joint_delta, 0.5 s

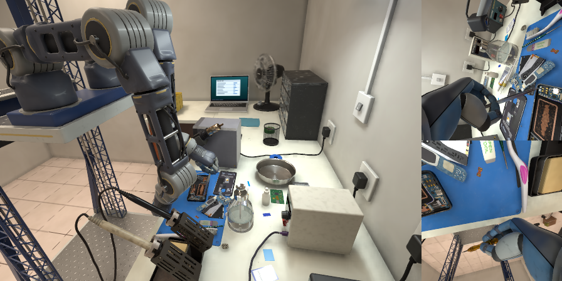R joints 16 82 0 89 8 46 42, 519 -171 54, -60 71 -35, -11 -51 -85, 0, tips 16 33 103, 21 46 105, 5 45 105, -9 32 50. L joints -27 75 5 107 37 -52 -33, 670 -52 86, 21 31 -92, -95 30 -12, 0, tips 15 -31 90, 16 -42 92, 5 -37 58, -8 -34 51. Torso joints 723. Camera 813 -630 516, -21 87 -45, 98 20 -6

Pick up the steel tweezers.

R500501500499500500500499t498511496i498493497m500494496r500500500 L599520576528507464673500t500498499i500503499m500500501r500500500 T501
